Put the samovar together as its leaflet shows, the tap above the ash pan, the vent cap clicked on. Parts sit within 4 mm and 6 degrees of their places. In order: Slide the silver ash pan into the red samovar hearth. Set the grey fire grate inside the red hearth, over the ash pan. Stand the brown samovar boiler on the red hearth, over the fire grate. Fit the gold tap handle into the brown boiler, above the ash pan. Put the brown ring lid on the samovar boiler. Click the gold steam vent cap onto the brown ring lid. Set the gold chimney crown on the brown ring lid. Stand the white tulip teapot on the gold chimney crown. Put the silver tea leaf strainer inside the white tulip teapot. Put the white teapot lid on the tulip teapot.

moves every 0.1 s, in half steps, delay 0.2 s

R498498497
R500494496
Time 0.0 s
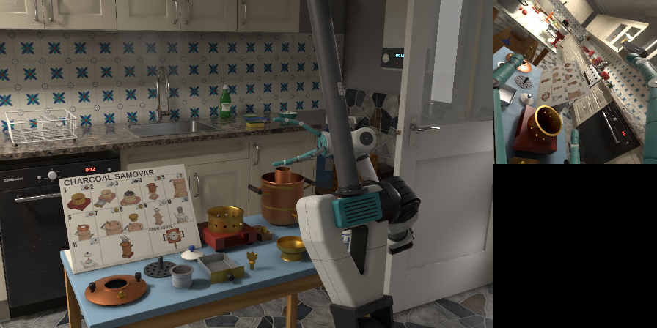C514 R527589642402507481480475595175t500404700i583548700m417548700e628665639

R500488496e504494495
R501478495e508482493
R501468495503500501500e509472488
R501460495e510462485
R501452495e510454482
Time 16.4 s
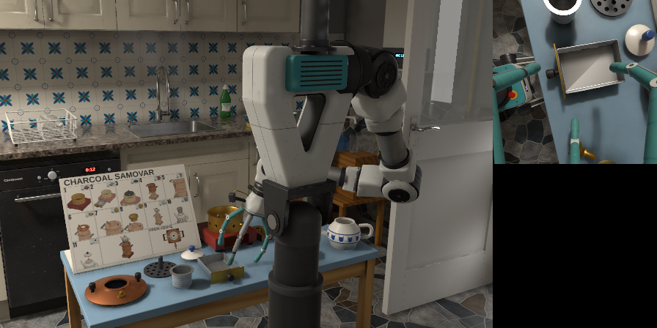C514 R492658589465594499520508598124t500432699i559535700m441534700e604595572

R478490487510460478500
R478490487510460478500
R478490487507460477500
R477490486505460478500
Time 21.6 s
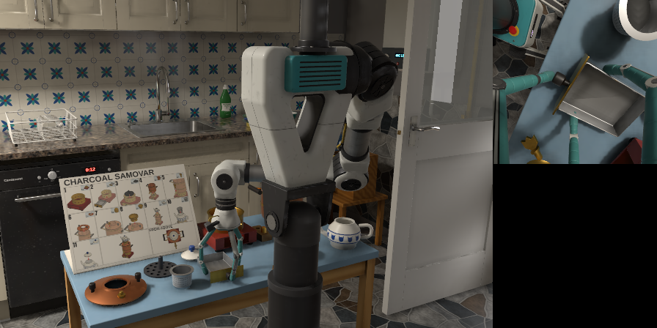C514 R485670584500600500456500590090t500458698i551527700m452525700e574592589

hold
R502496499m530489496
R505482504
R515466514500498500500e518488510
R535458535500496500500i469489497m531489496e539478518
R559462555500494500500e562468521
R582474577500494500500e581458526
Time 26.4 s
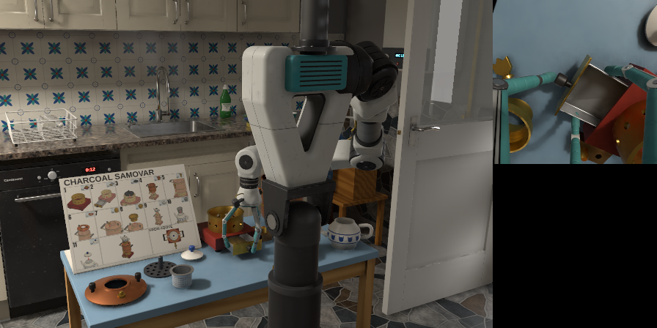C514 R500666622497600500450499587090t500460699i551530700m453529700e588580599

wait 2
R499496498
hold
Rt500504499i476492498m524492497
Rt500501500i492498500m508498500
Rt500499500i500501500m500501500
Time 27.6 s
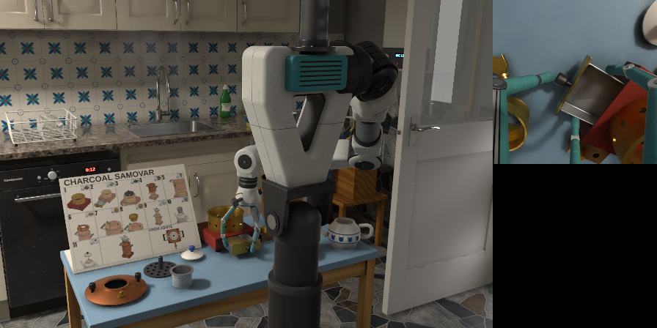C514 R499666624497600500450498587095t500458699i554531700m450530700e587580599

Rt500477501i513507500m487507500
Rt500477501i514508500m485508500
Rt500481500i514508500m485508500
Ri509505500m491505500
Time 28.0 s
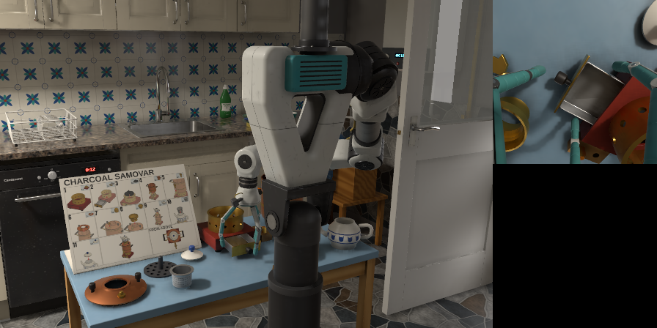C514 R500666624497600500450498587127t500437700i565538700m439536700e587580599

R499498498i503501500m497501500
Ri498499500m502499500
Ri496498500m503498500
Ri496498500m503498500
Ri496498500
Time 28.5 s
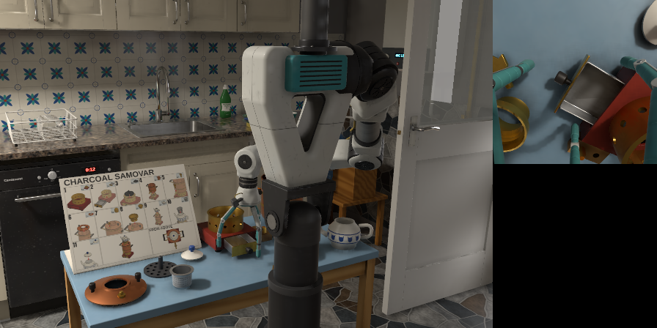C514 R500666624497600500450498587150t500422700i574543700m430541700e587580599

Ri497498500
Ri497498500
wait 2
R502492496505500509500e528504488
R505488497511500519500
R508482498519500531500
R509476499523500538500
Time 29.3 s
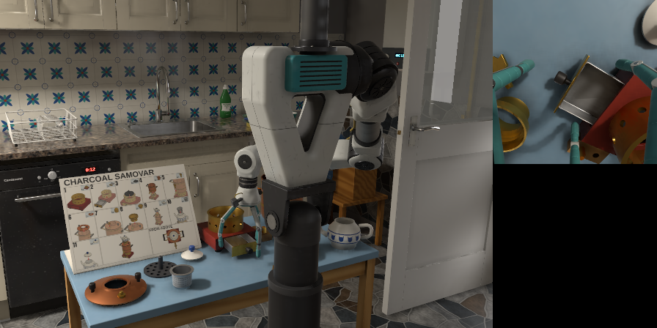C514 R499666624496600501450497586145t500422700i568539700m431539700e587580599

R511474498523498542500
R511474498523498542500
R504476507522498540500
R496478521520500537500
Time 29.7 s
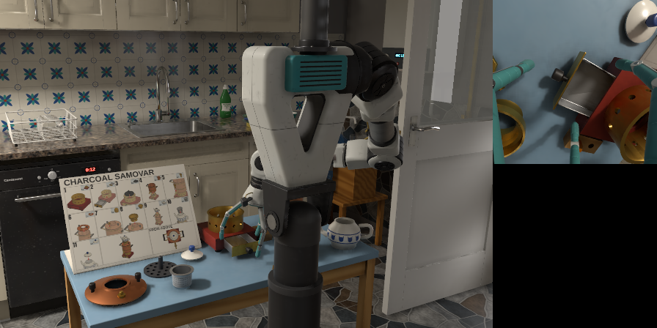C514 R500662625477596512452478585145t500422700i568539700m431539700e602578594

R487482536518500529500
R481486542514500524500
R479488546512500521500
R479488546512500521500
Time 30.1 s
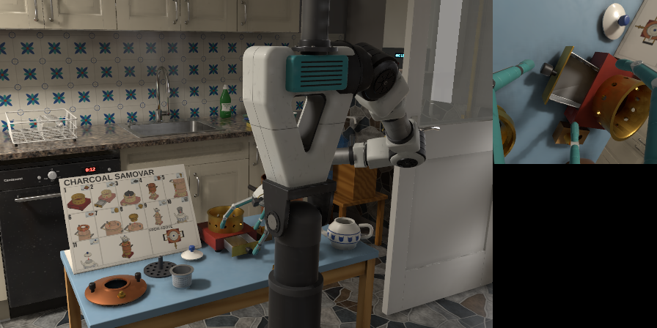C514 R498658629457587523459458581145t500422700i568539700m431539700e614575589

R480488547513500522500
R482488544516500526500
R486490539514500524500
R490492527512500521500
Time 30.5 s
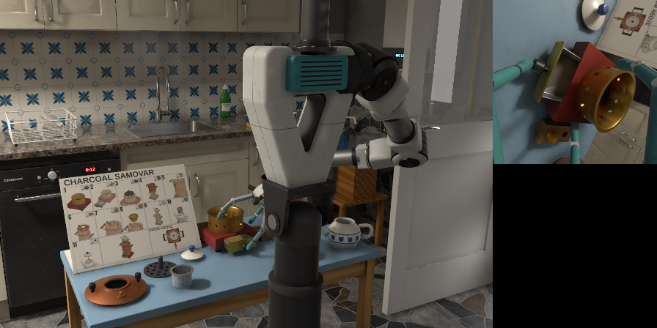C514 R494656637446579529464448578146t500420699i568539700m431539700e615575589

R495494515508500514500
hold
R503492489
R509486476t500502500
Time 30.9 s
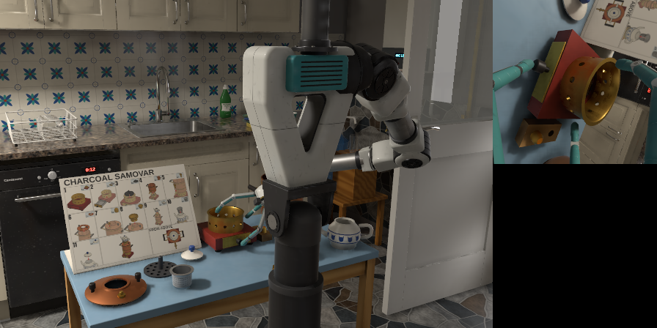C514 R492654643437570534471439574146t500420700i568539700m431539700e616575588

R520478460
R527476451
R520480460t500499500
R509488476
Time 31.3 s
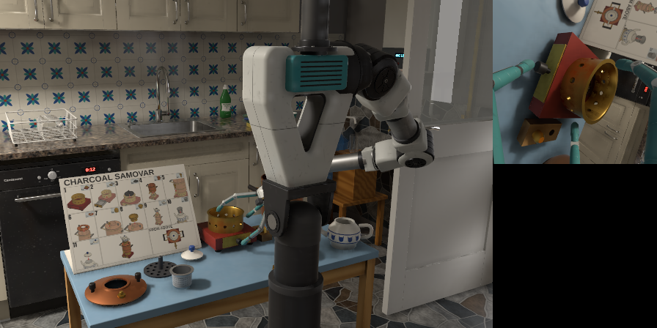C514 R493653641436569534472438573145t500422699i568539700m431539700e619574586

R502494492
hold
hold
R513496476491496501500t500503500i498499500m501500500
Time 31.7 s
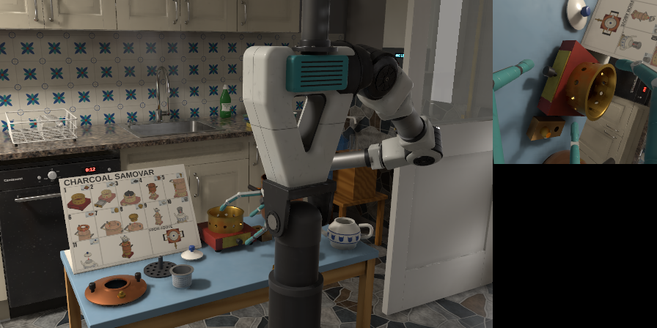C514 R496650636436569535472438573145t500421699i568539700m431539700e622572584

R521494454481494500500t500509500i494496500m506497500e525464506
R520492432473490498500t500512500i490494500m509495500e524462509
R500492418469488495500t500512500i490494500m509495500
R465492416465486493500t500512500i490495500m509495500
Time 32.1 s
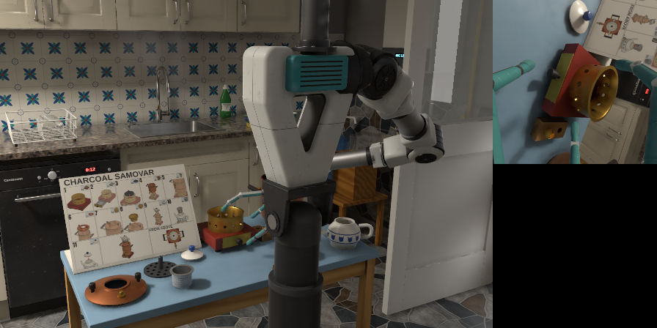C514 R497650633436570531471441575140t500425699i566538700m433539700e624570585

R432492422463486489500t500512500i490495500m509495500
R400492432466488483500t500512500i490494500m509495500
R380492441471490475500t500512500i490494500m509494500
R366492448480492467500t500512500i490494500m509494500
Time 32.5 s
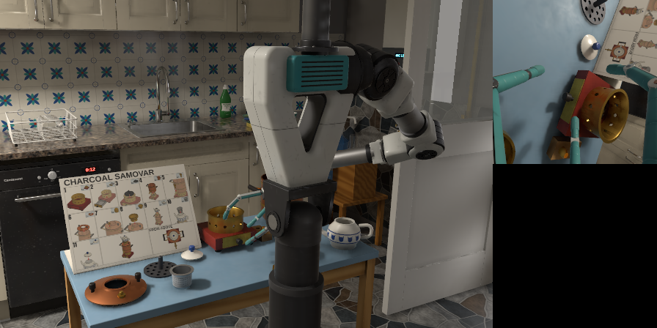C514 R494650619437577512464457583110t500441699i553531700m445532700e622569587

R361492456490496460500t500512500i490494500m510494500
R359494457496498455500t500512500i490494500m510495500
R358492458502500452500t500512500i490494500m511494500
R359494457503500451500t500512500i489494500m511494500
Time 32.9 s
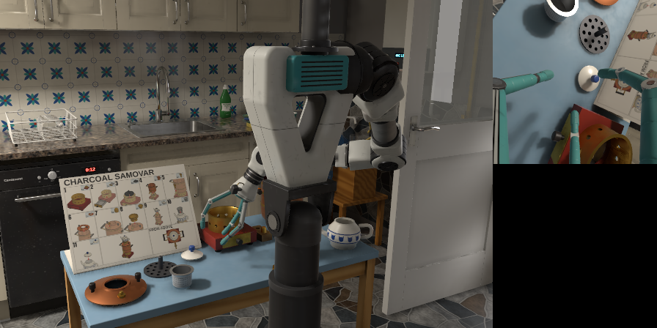C514 R474650609450587498454476586081t500457699i541523700m456525700e597580595

R360496458506498452500t500512500i489494500m511494500e263486506
R368500460505498455500t500505500i489494500m511494500e274474485
R379504463503498458500t500505500i495497500m511493500e292466469
R409510469504500467500t500504500i495497500m505497500
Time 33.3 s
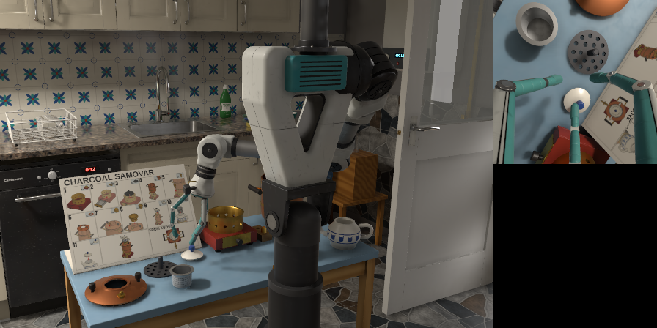C514 R452650602476597498449489585050t500472700i528516700m470518700e558581601

R437514477504500476500t500501500i499499500
R469512488503500486500t500507498i489494497m509495497
Rt500501500i498499500m503498500
Rt500506499i493496498m508495498
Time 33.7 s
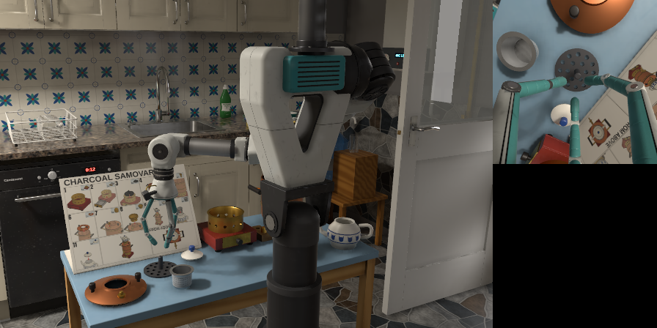C514 R435652597498600500447499585034t500478699i520512700m479512700e527576595

Rt500497501i504502501m497502501
hold
R500502496
R499516498
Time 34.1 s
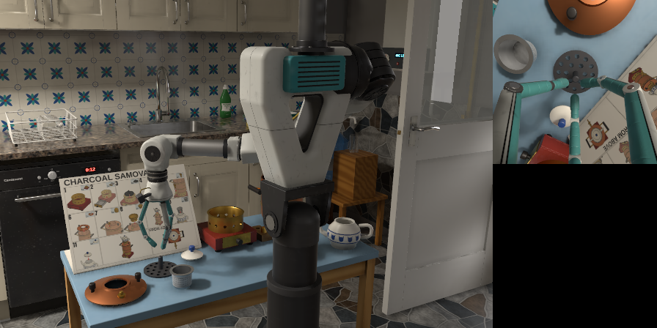C514 R434653597500600500447500585022t500482699i514508698m485508698e524575594

R499534498
R499548498
R501552497
R501546497
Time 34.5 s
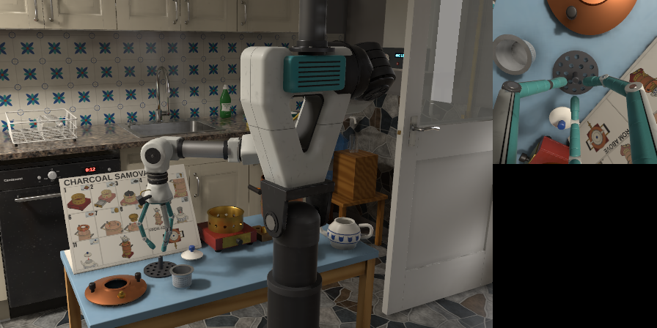C514 R434656597500600500447500585030t500478699i518511699m481511699e523575593

R501538497
R501524497
R499512498
hold
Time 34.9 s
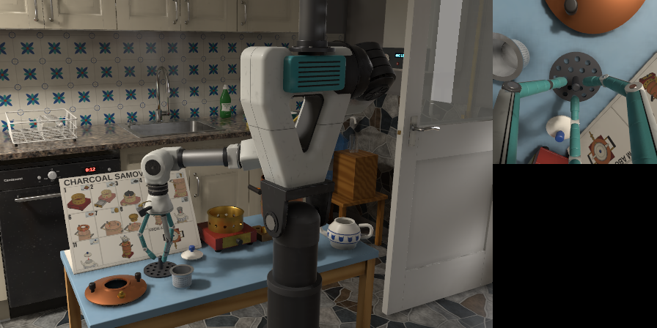C514 R434664597500600500447500585030t500478699i518511699m481511699e523577591

hold
hold
Rt500502500i498499500m502499500
Rt500505500i497498500m504498500
Ri496498500
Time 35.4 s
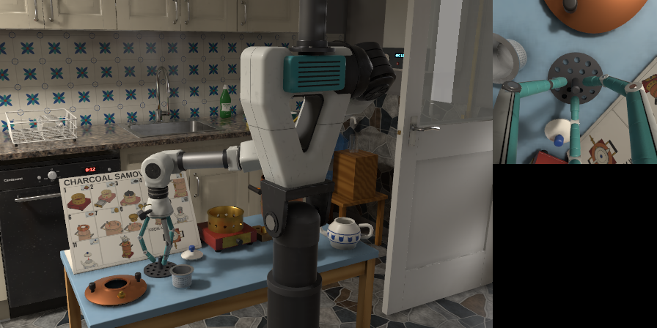C514 R434666597500600500447500585030t500478699i518511699m481511699e522578590

Rt500505500i497498500m504498500
Rt500505500i497498500m504498500
Ri497498500m504498500
Rt500505500i497498500m504497500
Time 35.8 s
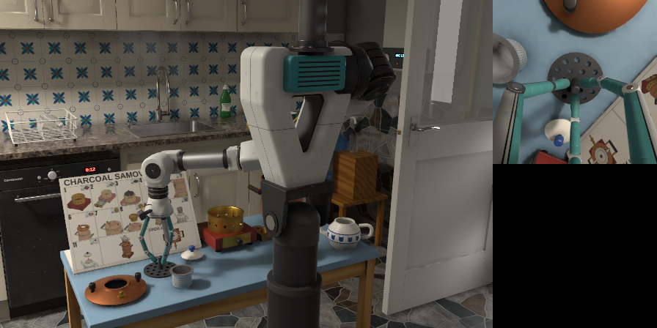C514 R434666597500600500447500585019t500485699i514508699m486508699e522578590

Rt500504500i497498500m504497500
Rt500501500i500501500m504497500
Rt500499500m504498500
Rt500505498i494496498m505497498
Rt500511496i488493496m510494495
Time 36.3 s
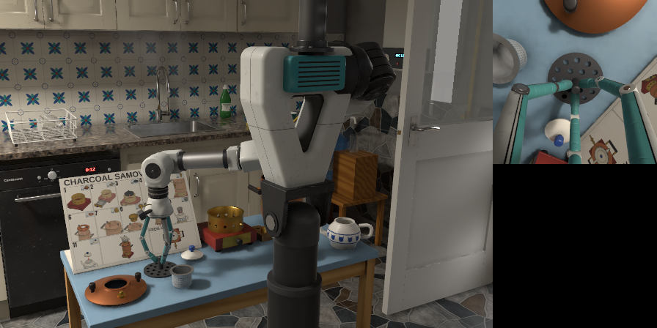C514 R434666597500600500447500585012t500488700i513508699m491505700e522578590

Rt500510497i489493496
Rt500510497i488493496m511494495
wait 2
R501494497
R505474504500502500500
R513448513500504500500
R531420535501508502500t500510497i486491494m513493495e538484536
R546404554501512502500t500511496i484490493m514492494e553480545
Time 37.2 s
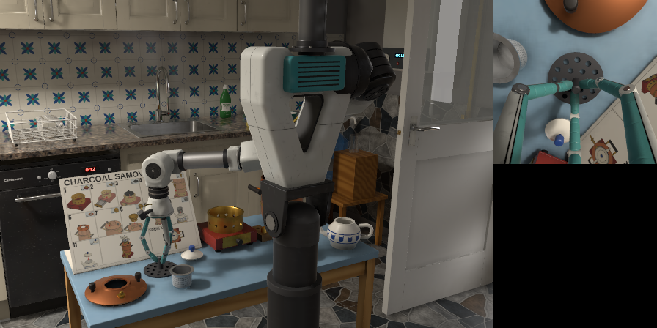C514 R435665597500600500447500585009t500490699i511508700m492505699e523578591

R561400570500514500500t500513495i482489492m516491493
R568400578500514500500
R570406581499512498500m515492493
R574412584499512498500
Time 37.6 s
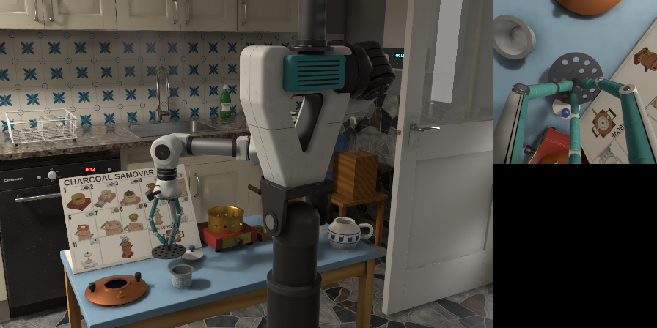C514 R441651605499600501452499588008t500491699i511507699m493504699e531575598

R577422589499514498500e563468542
R581432591500514500500
R584446596500514500500
R586458600500514500500
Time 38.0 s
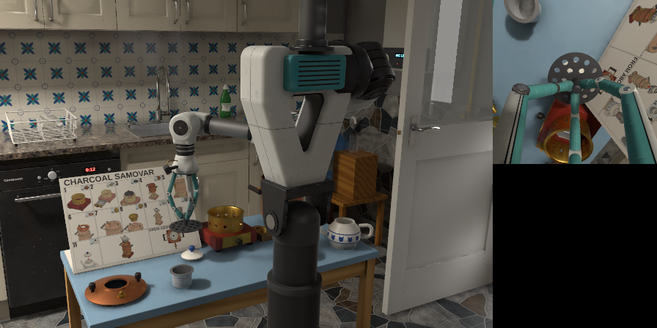C514 R454637620499600500459500591008t500491699i511508699m493505699e543568607

R590476602499514498500
R588490603501514497500e559482516
R582506593502512499500
R569520580502510499500
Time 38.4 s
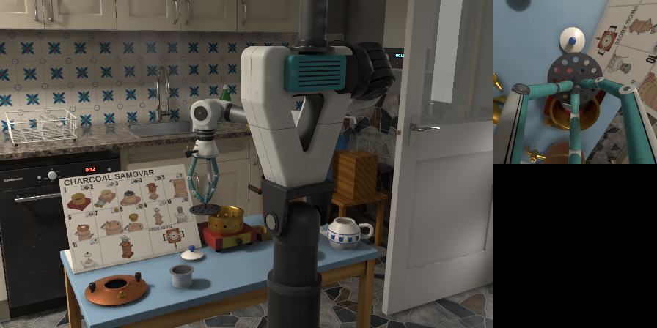C514 R468630637499600500467500594008t500491699i511508699m493505699e555564612

R549532554500508500500t500512496m515493494
R528536530
R511526510i481488492
R503512501502502499500
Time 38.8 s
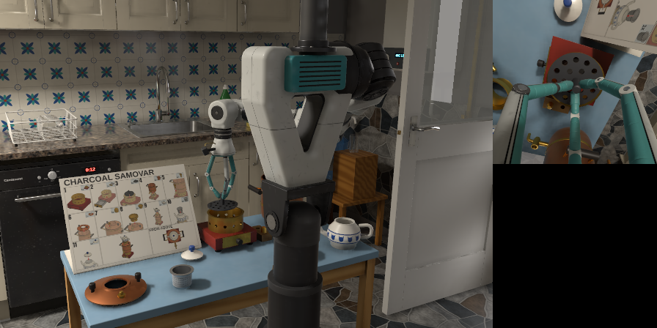C514 R481633652500600500473500596008t500491699i511508699m493505699e562563613

hold
hold
hold
hold
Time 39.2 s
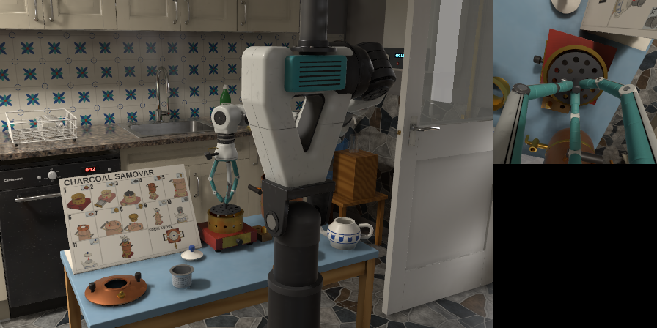C514 R482637654500600500474500597008t500491699i511508700m493505699e562563613

hold
hold
R498492497
hold
hold
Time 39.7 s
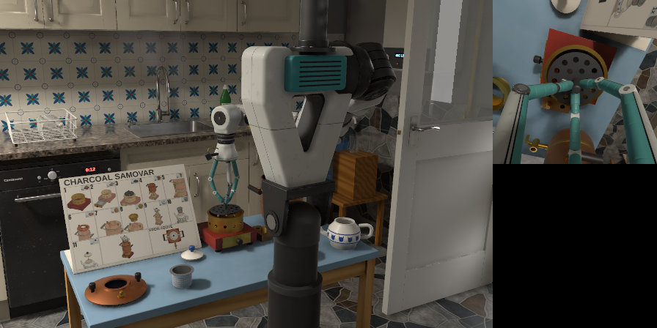C514 R482637654500600500474500597008t500491699i511508700m493505699e562563613

Ri481488491m515493494
hold
hold
R504506495502500503500
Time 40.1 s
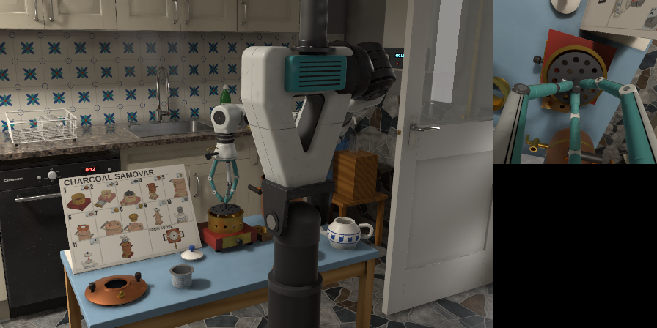C514 R482636654500600500474500597008t500491699i511508699m493505699e562563613

R506518494504500507500
R506528494
R502530496
R501532497
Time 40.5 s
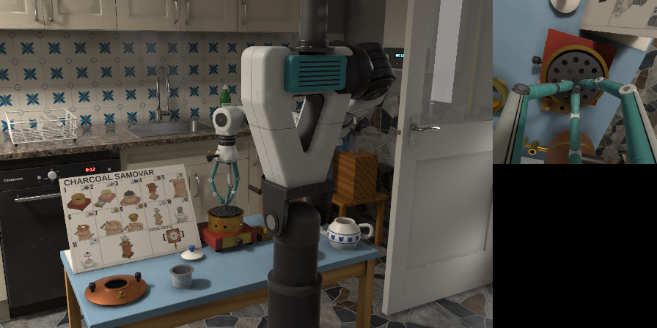C514 R483639653498600501474498597008t500491699i511508699m493505699e564564613

R501532497
R498532497
R500530496
R500530496
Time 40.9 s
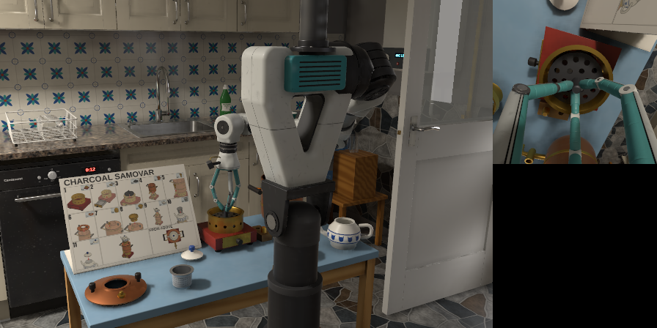C514 R483645653497600501474498597008t500491699i511508699m493505699e565567611

R501528497
R499522498
R499516498
Ri480488491m515494495
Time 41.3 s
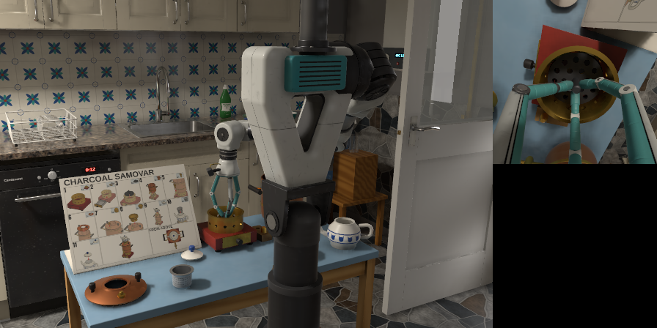C514 R483651653497600501474498597008t500491699i511508699m493505699e564568610

hold
hold
R501500497t500506498i490494496m508497497
Rt500499500i500499500m500500499
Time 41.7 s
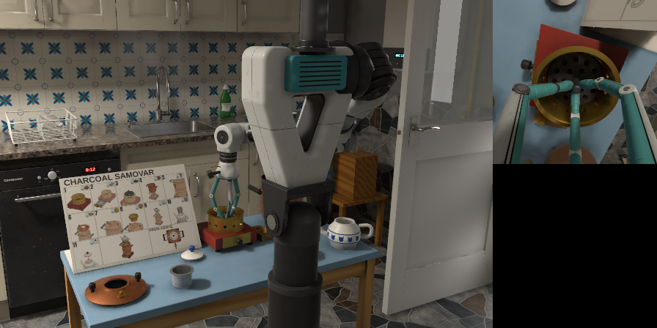C514 R483652653497600502474498597009t500490699i512508699m492505699e563569610

Ri501500500m499500500
Rt500498500i501501500m499501500
Rt500498500i501501500m498501500
Rt500497500i502501500m498502500
Rt500493500i506502500m493504500
Ri505502500
Rt500495500i502500500m495502500
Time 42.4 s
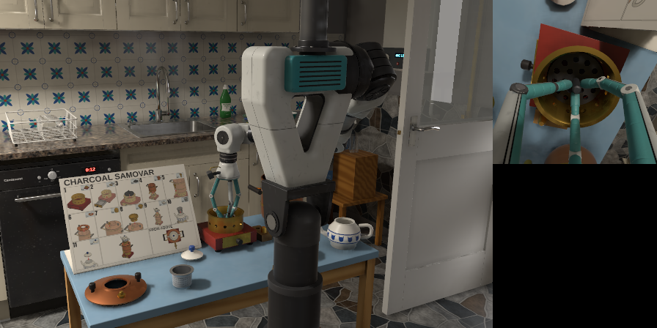C514 R483653653497600502474498597015t500487699i514509700m490506699e563569610

hold
R501486497
R501464497e505496501
R501440497
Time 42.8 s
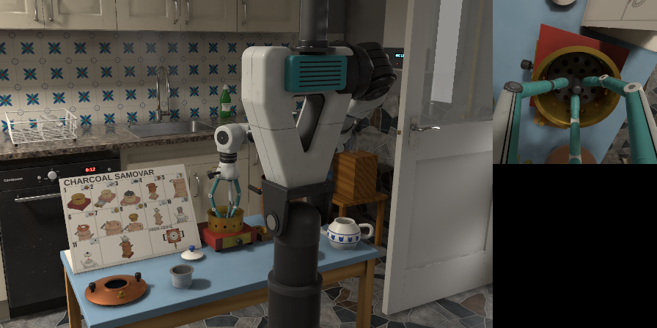C514 R483653653497600501474498597026t500481699i518510700m484510699e563569610

R501426497
R502434496
hold
R500482496
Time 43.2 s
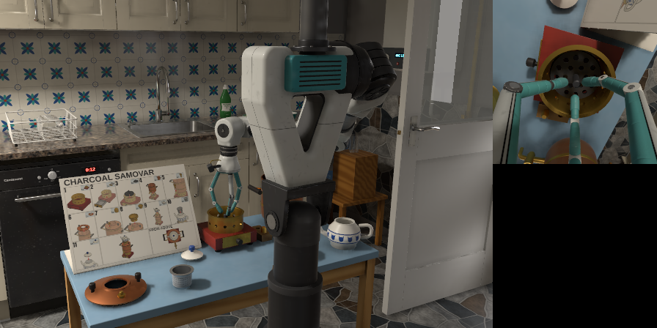C514 R483645653497600502474497597026t500480699i517510700m484510699e565568611

hold
hold
hold
R510488505502504511500t500494500i505503500m494503500
